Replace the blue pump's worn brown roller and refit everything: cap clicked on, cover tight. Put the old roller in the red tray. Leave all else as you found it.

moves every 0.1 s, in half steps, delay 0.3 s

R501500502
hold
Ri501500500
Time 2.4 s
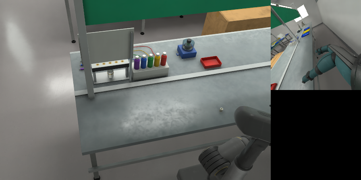C548 R674729434502540592596524487080t513490603i520589604m505590605e577713360

Rm501500500
Ri502500500m502500500
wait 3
R500500503
Ri500499500
R500508513497498500500t500506501i500491501m500494500
R502522529493494501500t500511501i500486501m500488500
R505536547489490499500t500512501i500487500m500488500
R502548560486486498500t500512500i500489500m500488500
R498556571483484495500t500510500i500495500m500490500
R493564577482482494500t500505500i500496500m500495500e553464524
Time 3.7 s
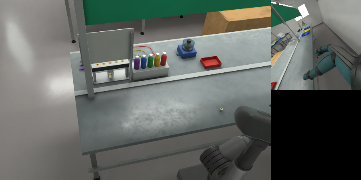C548 R674731437500542591597523489069t513498605i520577605m505581605e578712360

R488570584481480492500t500501500i500499500m500499500
R480576587481478489500t500508500i500495500m500497500
R473580588482474487500t500502500i500499500m500498500
R466584589483472485500t500506500i500497500m500496500
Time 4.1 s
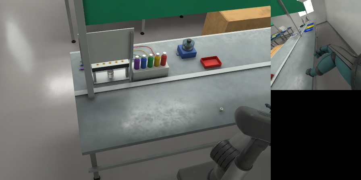C548 R673741449493551586598520496049t513508605i520569605m505571605e586706362

R462584584485472484500t500498500i500502500m500499500
R458584579488474484500
R458580569490474485500i500502500m500501500
R459576558492476486500
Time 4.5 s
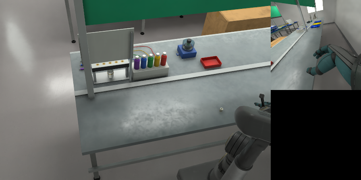C548 R668756464484561578599513510042t513513605i520567605m505568605e599700367

R462570548493478488500
R458570546496478488500
R454574545497474490500
R451578541498472491500
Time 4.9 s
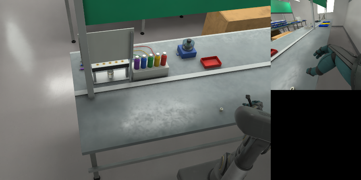C548 R662770475479567571597505524046t513510605i520569605m505568605e615697374

R451580534498472494500e485514594
R453578525499476498500
R458574518498478501500
R463564511498480501500
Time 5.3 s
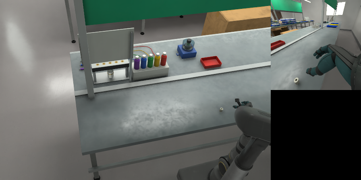C548 R654783482473570566592500538046t513510605i520569605m505568605e618698387

R469556506498484501500
R478540502501488502500
R488522502
hold
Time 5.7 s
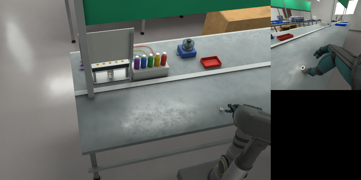C548 R646795485465571561587500550046t513510605i520569605m505568605e617701401

hold
hold
hold
hold
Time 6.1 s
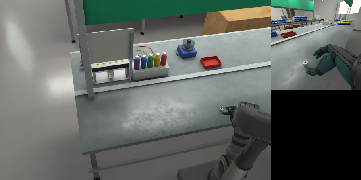C548 R644799485462570560585500553046t513510605i520569605m505568605e617703406

R496510511t500505500i500495500m500495500
R491520520
R486532531t500505500i500495500m500495500
R485536535t500504500i500495500m500495500
R485536535t500504500i500495500m500495500
R485530530t500504500i500495500m500495500
R492518519t500505500i500495500m500495500
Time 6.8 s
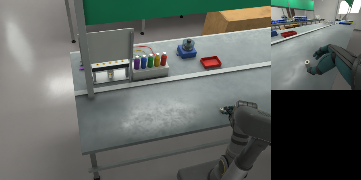C548 R643802488462570560585500553037t513514605i520564605m505564605e616705410

Rt500505500i500495500m500495500
Rt500505500i500495500m500495500
Rt500505500i500495500m500495500
Rt500505500i500495500m500495500
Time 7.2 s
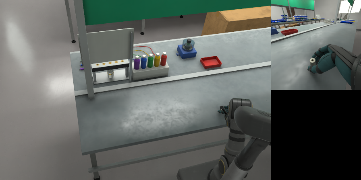C548 R640808493462570560585500553026t513519605i520558605m505557605e615709417

Rt500506500i500494500m500495500
Rt500501500i500494500m500499500
Rt500505498i500498499m500498499
Rt501512496i499496498m499495498
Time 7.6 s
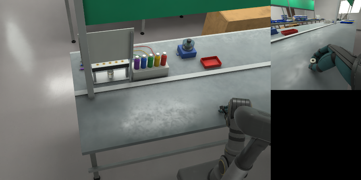C548 R641808494462570560585500553015t513524605i520552606m506552605e615709417

Rt501518494i498494497m499492497
Rt501517494i498492497m499492496
hold
R500492500e497490500
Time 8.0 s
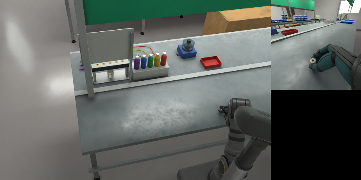C548 R640808494462570560585500553012t513526605i520550606m506551605e615709417

R500474500m500492497e497474500
R500454500t501513496m500493498e498456497
R500440500t500511497i499494498m500494498e499444493
R500438500e501442492
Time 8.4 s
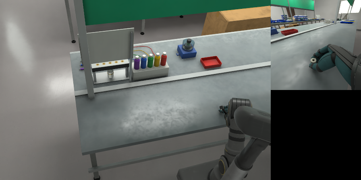C548 R640808494462570560585500553011t513527604i520550605m505551605e614709417

R500444500e501444494
R500454500e500452503
R500468500e499462511
hold
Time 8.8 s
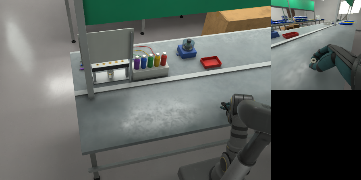C548 R640798493462570560585500553011t513526604i520550605m505551605e614701416

hold
hold
hold
hold
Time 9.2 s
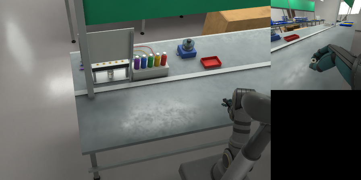C548 R640792493462571560585500553011t513526604i520550605m505551605e614694417

hold
B500504500
B500511500
B501520499
B501529499
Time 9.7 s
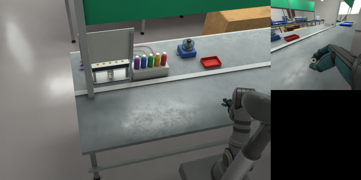C548 R640792493462571560585500553011t513526604i520550605m505551605e614694417

B501537498
B501544498
B501550498
B502556498
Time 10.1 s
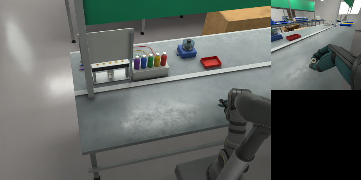C548 R634792492462570560585500553011t513526604i520550605m505551605e607694415

B502562498
B502567498
B502570497
B502572497
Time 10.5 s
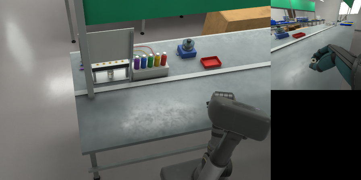C548 R615792486463570560585500553011t513526604i520550605m505551605e588694411

B502574497
B502574497
B502574497
R501500502 B502572497
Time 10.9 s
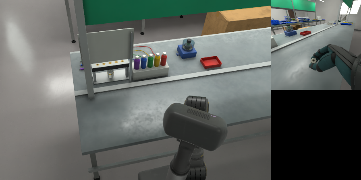C548 R587792479463570561585500552011t513526604i520550605m505551605e560694404

B502570498
B501566498
B501561498
B502556498
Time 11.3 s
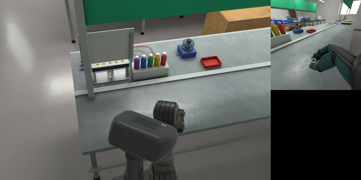C548 R558792472464570561586500551011t513526604i520550605m505551605e531694397

B502550498
B501543498
B501536498
B501528499
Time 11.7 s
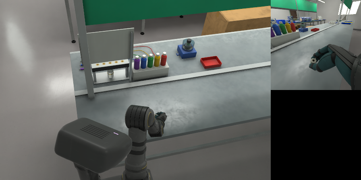C548 R534792466464570561586500551011t513526604i520550605m505551605e506694391

B501520499
Rt502512497 B500511500
B500504499
B500503498
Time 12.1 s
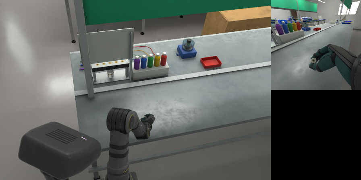C548 R519792463464571561586500550011t513526604i520550605m505551605e491694388

B500507495
B500511492
B500515489
B500519486
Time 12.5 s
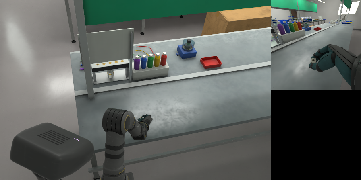C548 R517792462464570561587500550011t514526605i520550605m505551605e488694387

B500523484
B500527481
B501531478
B501535475
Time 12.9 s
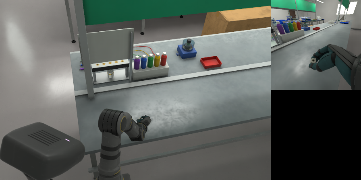C548 R515792460466570562588500547011t514526605i520550605m505551605e483694386

B501539473
B501542470
B501546468
B502549465
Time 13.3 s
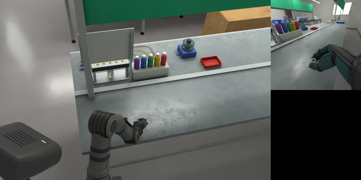C548 R510792455470570564591500542011t514526605i520550605m505551605e474694383

Rt500512496 B502552463
B502555461
B502558459
B502561457
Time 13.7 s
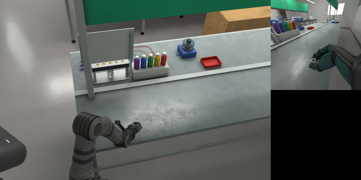C548 R503792449476570567594500533011t514526605i520550605m505551605e460694381

B502563455
B503566453
B503568452
B503570450
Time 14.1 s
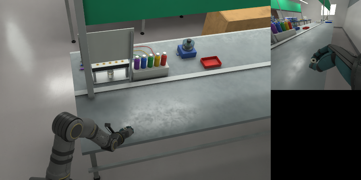C548 R493792443484570569598500522011t513526605i520550605m505551605e443694380

B503572449
B504573448
B504575447
B504576446
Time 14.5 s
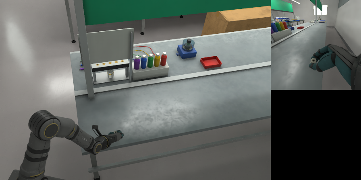C548 R480792436494570571600500508011t513526605i520550605m505551605e422694381

B504577445
B504578444
B504579444
B504579444
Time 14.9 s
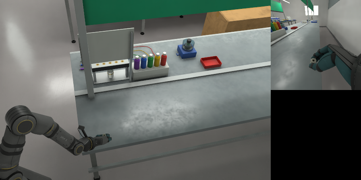C548 R465792432505570571600500493011t513527605i520550605m505551605e399694386

B504579444
B504579443
B504579443
B504579444
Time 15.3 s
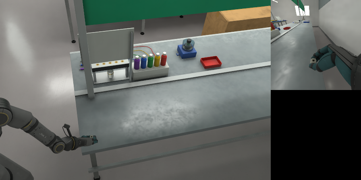C548 R449792429517570569597500477011t513527605i520550605m505551605e377694395

B504579445
B504578445
B504576446
B504574447
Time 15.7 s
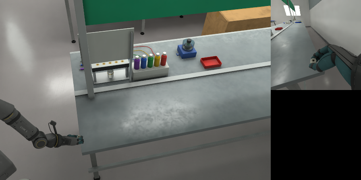C548 R433792429528570565592500461011t513527605i520550605m505551605e355694408

B503573448
B503572449
B503570450
B503568451
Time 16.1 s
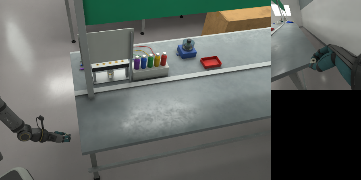C548 R417792432538570560585500447011t513527605i520550605m505551605e337694423

B503566453
B503564455
B503561457
B502558459
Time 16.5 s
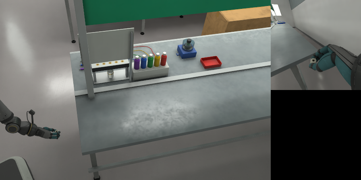C548 R403792437546570554576500435011t513527605i520550605m505551605e323694439

B502555461
B502552463
B501549465
B501545468
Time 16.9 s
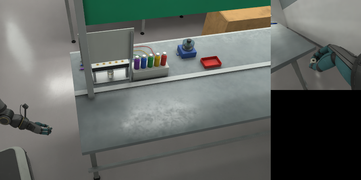C548 R392792443552570548567500426011t513527605i520550605m505551605e312694455

B501542470
B501538473
B501535475
B501531478
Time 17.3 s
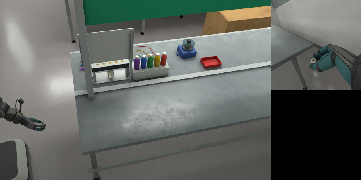C548 R383792449557570542559500420011t513527605i520550605m505551605e305694469

B501528480
B500523483
Rt500511497 B500519486
B500515489
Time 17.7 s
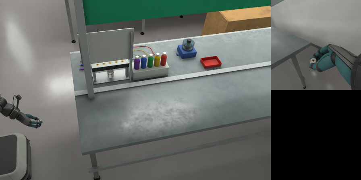C548 R377792453560570538553500415011t513527605i520550605m505551605e301694479

B500512492
B500508495
hold
B500502498
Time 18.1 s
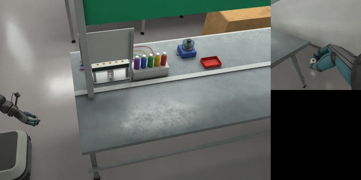C548 R374792456562570535550500413011t513526605i520550605m505551605e299694485

B500504497
B500509494
B500514491
B500518488
